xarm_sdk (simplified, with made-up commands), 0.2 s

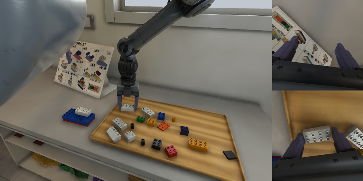R 459 -233 31, 0 0 -100, -18 -98 0, 69. L 631 113 209, 0 0 -100, 0 100 0, 94. Base. Camera -158 -197 451, 87 -10 -47, -11 -99 2
right.set_servo_cartesian([459.4, -233.0, 31.1, 179.9, 0.2, -10.5])
right.set_gripper_position(627)
left.set_servo_cartesian([631.4, 113.4, 209.3, 180.0, 0.0, -180.0])
left.set_gripper_position(850)
base.move(0.0, 0.0, 0.0)

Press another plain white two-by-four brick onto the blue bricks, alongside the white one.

right.set_servo_cartesian([459.3, -232.9, 31.1, 179.9, 0.2, -10.5])
right.set_gripper_position(446)
base.move(-0.1, 0.0, 0.0)
